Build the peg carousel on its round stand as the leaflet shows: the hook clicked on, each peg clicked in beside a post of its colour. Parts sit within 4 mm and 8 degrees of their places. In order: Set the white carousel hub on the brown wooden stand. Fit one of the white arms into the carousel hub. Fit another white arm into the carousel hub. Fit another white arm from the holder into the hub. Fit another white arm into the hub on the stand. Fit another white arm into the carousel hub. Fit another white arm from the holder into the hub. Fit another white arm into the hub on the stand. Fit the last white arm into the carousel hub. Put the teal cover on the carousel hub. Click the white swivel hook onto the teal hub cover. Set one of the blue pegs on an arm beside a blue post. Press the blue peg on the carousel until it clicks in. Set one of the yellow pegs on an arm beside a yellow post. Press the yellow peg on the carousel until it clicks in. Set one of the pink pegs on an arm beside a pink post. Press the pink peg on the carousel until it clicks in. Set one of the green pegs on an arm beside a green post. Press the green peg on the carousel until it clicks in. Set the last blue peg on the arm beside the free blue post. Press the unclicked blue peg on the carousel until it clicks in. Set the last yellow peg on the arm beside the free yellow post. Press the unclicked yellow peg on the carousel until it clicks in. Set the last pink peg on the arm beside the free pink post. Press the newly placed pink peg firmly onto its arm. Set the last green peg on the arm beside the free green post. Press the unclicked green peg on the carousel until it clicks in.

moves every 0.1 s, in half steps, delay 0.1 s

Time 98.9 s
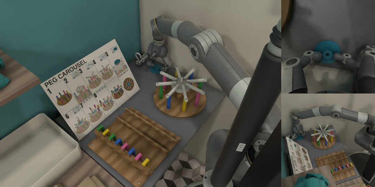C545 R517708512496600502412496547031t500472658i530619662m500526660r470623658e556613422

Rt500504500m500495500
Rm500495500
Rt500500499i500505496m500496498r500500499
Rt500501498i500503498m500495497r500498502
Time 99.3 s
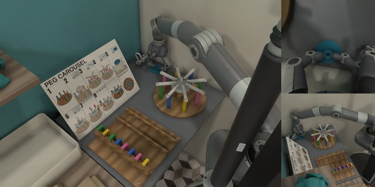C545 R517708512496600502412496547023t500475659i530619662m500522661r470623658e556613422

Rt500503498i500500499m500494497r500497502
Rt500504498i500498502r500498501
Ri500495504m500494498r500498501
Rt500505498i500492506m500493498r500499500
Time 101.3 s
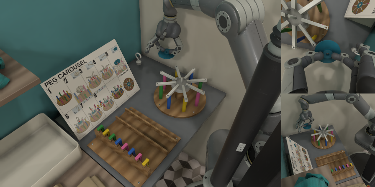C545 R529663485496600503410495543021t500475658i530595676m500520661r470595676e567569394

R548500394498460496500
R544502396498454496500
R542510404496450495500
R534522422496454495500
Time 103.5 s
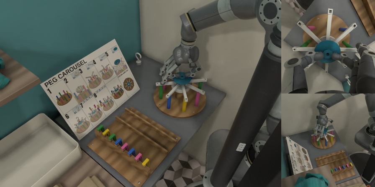C545 R543673451495600500400495492021t500475658i530595676m500520661r470595676e582554373

R500512500
R500510500
R501510498
R501512498
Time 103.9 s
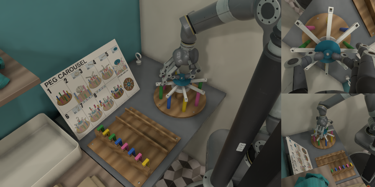C545 R543676451495600500400495492021t500475658i530595676m500520661r470595676e581555374

R500510500
hold
hold
hold
hold
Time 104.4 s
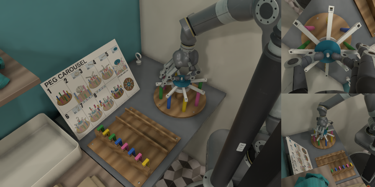C545 R544678451495600500400495492021t500475658i530595676m500520661r470595676e581555375

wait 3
Rm500488494
R500498500t500504498m500494497
Rt500499500m500500501
Rt500498500m500502500
R500496500t500497500m500503500
R500478500t500493500i500508496m500508499r500509496
R500462500t500495500i500518490r500519490
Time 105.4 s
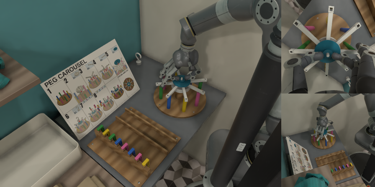C545 R544677451495600500400495492024t500474658i530595676m500521661r470595676e581555375

R497464505501496503500i500520488r500520488
R493478512501494503500i500518488r500516489
Ri500513490m500501500r500512491
Ri500508493r500508493
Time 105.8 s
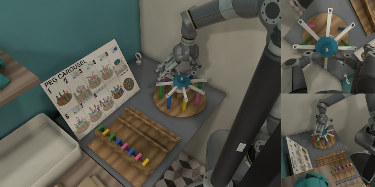C545 R543670452494600500401494489035t500469658i530615664m500528660r470615665e583554373

Ri500505496r500505496
Rr500502498
Rr500504496
Rt500493507i500495504m500507507r500499501
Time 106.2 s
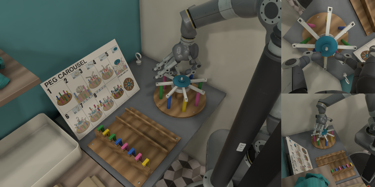C545 R542670452494600500401494489036t500469658i530625657m500528660r470622659e583554373

R500498500t500477517i500485511m500526517r500488509
Rt500457520i500474517m500548518r500482513
Rt500449511i500473516m500551509r500475515
Rt500465503i500480511r500480511
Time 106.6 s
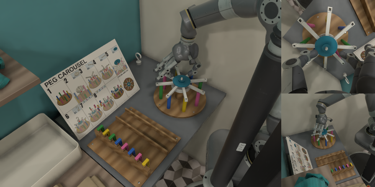C545 R542670452494600500401494489085t500447675i530610668m500555678r470612667e583554373

Rt500478497i500490505m500516498r500486506
hold
Rt500495498
R499500502t500502499i500495500m500496500r500496500
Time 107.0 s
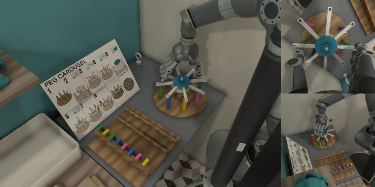C545 R542670452494600500401494489152t500409677i530591678m500591678r470591678e583554373

R495500509502498501500t500511499i500487500m500488500r500488500
R489500515501496503500r500489500
R487498518501494503500t500510499i500490499m500490499r500490499
R486498520503494502500t500508499i500490499m500490499r500490499
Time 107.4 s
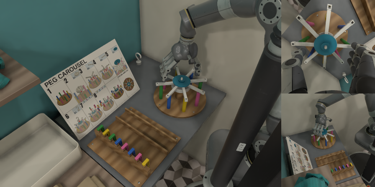C545 R541670454493600500401493488139t500417676i530579679m500580679r470580679e582555374

R481500524502494504500t500507500i500489500m500489500r500489500
R476498533502492504500t500506500i500488500m500488500r500488500
R475498539504490505500t500507500i500488500m500488500r500488500
R473498538504490505500t500508500i500488500m500488500r500488500
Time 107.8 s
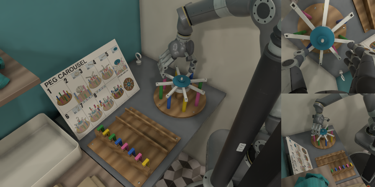C545 R537670460491600502402492482118t500426676i530567678m500567678r470567678e580557378

R473496538506488506500t500508500i500488500m500488500r500488500
R472498539506488506500t500509500i500488500m500488500r500488500
R471498541504490505500t500510500i500488500m500488500r500488500
R471496541504490505500t500511500i500488500m500488500r500488500
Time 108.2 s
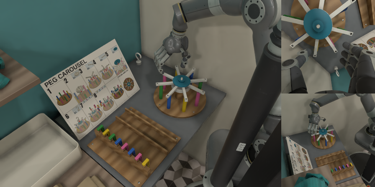C545 R531669468487599504404489473094t500434676i530552678m500552678r470552678e578560384

R471498541506488506500t500511500i500488500m500488500r500488500
R471498541506488506500t500511500i500488500m500488500r500488500
R471496541507490504500t500510500i500488500m500488500r500488500
R471498541507490504500t500511500i500488500m500488500r500488500
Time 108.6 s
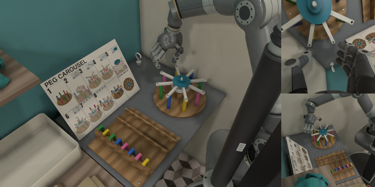C545 R524669478483598506407486465068t500446676i530537678m500538678r470537678e576564391

R471498541506488506500t500512500i500489500m500489500r500489500
R470498543506488506500t500512500i500495500m500495500r500495500
R471498541507490504500t500512500i500496500m500496500r500496500
R471496541507490504500t500513500
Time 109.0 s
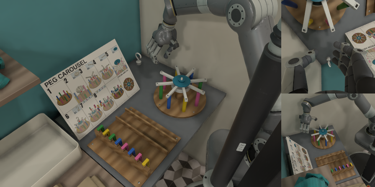C545 R518668487480598508411485456042t500459676i530525678m500525678r470525678e574569398

R471496541508488507500t500513500m500498500
R471498541508488507500t500504498i500497499m500497499r500497499
R471498541507490504500t500503500i500499500m500499500r500499500e483528525
R471496541507490504500t500505498i500498499m500498499r500498499e481532524
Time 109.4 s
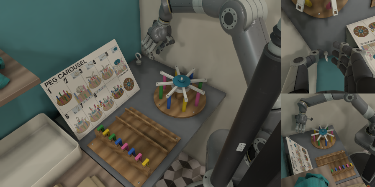C545 R511668497475596511416485448027t500472676i530522678m500523678r470522678e572575404

R470498540507488504500t500512497i500495499m500495499r500495499e487534527
R471498541507488504500t500501500i500499500m500499500r500499500
R471498541507490504500t500505499i500498500m500497500r500498500
R471498541509490505500t500497502i500504501m500503501r500503501
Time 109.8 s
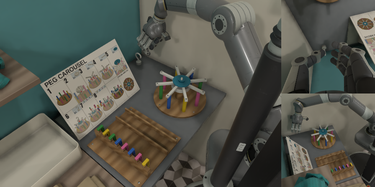C545 R505667506472595513421485440017t500479674i530519677m500519677r470519677e568583410

R471498541509490505500r500503501
R471500541509490505500
R470504543509488505500i500501500
R471506541509488505500t500499500
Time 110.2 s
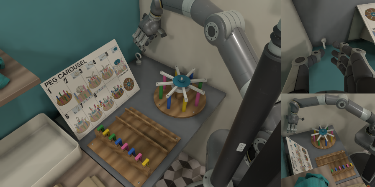C545 R498667515468593516427486433022t500476676i530522678m500522678r470522678e566593417

R475510539510488503500
R475514534510488503500
R481524524509488505500
R491536516509490505500
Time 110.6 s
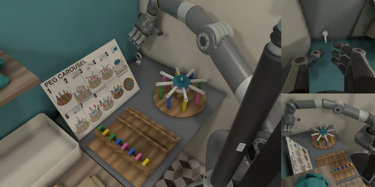C545 R492669524464592518434489426023t500476676i530522678m500522678r470522678e562607423

R497538510508490502500
R496536507508490502500
R497532505505494503500
R501522503503498502500
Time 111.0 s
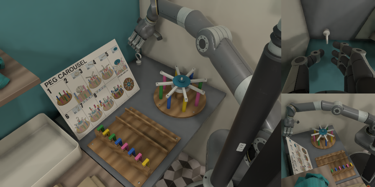C545 R490677526461590520440492420023t500476676i530522678m500522678r470522678e563609425

R500518500
R499518497502498501500
R500512500
R502502501
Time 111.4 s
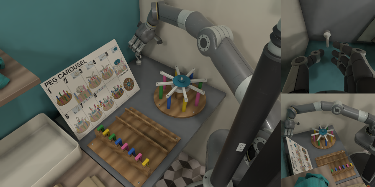C545 R490682526459589521442493419023t500476676i530522678m500522678r470522678e564609425

hold
hold
R501518498
R501540498
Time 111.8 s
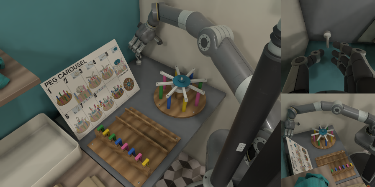C545 R490683526459589522442493419023t500476676i530522678m500522678r470522678e564609425

R501554498
R500556500
R500550500
R500540500
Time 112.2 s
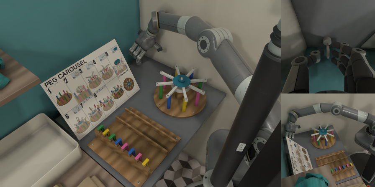C545 R490694526459589521442493419023t500476676i530522678m500522678r470522678e565612426

R501532498
R501526498
R500514500
hold
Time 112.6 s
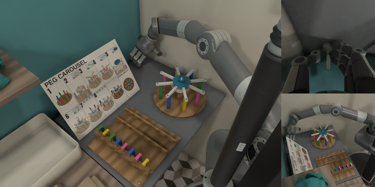C545 R490701526459589521442493419023t500476676i530522678m500522678r470522678e565615427

hold
hold
Rt500510500m500495501
Rm500489496
Rt500508500m500489496
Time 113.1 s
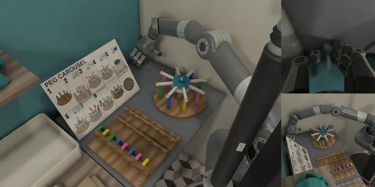C545 R490701526459589521442493419021t500477676i530522678m500521678r470522678e565615427

Rm500489496
Rt500503500m500489495
Rt500504500
Rt500506499
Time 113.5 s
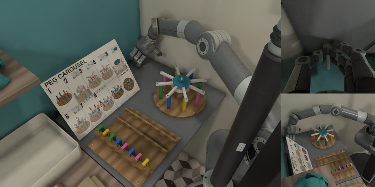C545 R490701526459589521442493419005t500483676i530522678m500511675r470522678e565615427

Rt500508498
Rt500509497
Rt500510496m500491496
hold
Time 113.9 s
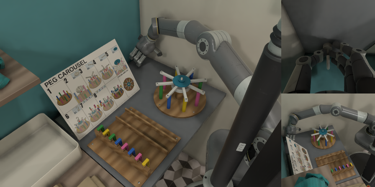C545 R490701526459589521442493419003t500485677i530522678m500512675r470522678e565615427

hold
R500478500498506499500
R500452500497512498500
R498418499493522496500
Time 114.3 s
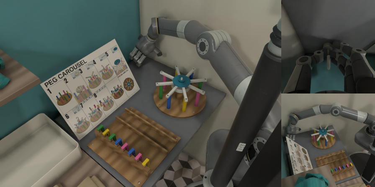C545 R490700526460589522440493420003t500485676i530522678m500512675r470522678e564614427

R499402497491530492500
R499388497491536492500
R502386492492540493500
R513390478492546493500
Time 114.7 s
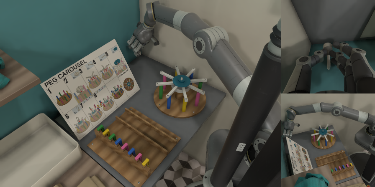C545 R490679526468592524425491435003t500485676i530522678m500512675r470522678e559609423

R523402460492548493500
R533432447495542493500
R540462443497536494500e497408433
R541478441498532496500
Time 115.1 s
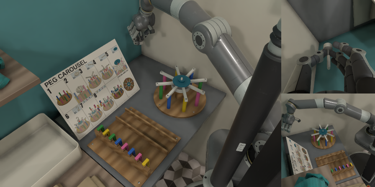C545 R495659519481594528407492464003t500485676i530522678m500512675r470522678e557594413

R546486434498532496500
R553494425499534495500
R557498418500536496500
R562500409500536496500
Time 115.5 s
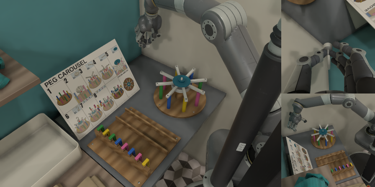C545 R505656504491595531401494488003t500485676i530522678m500512675r470522678e559576397

R565500404500538496500
R564500406503540495500
R564500406505540496500
R565500404505540496500
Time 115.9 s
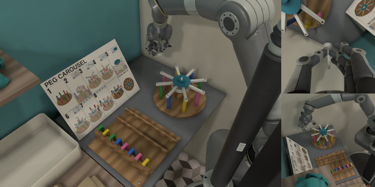C545 R520656484502594534402496517003t500485676i530522678m500512675r470522678e564562378

R567500405505540496500
R564500406507538495500
R561506411509538496500
R557512418511538497500
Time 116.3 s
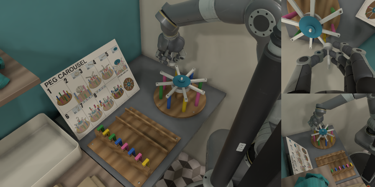C545 R534656463514592537411495545003t500485676i530522678m500512675r470522678e574553361

R542524439508532498500
R517538471504520498500
R501536494
R499518502499502497500
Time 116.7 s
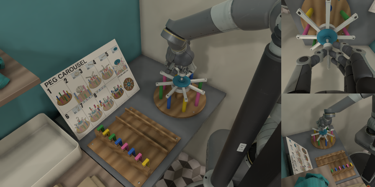C545 R544661450523589539423492564003t500485676i530522678m500512675r470522678e579550355

R502502501
R500498500
hold
hold
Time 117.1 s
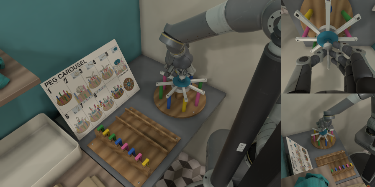C545 R544664450524589538424493564003t500485676i530522678m500512675r470522678e577551356

hold
hold
hold
R500502500
R502506501500504500500
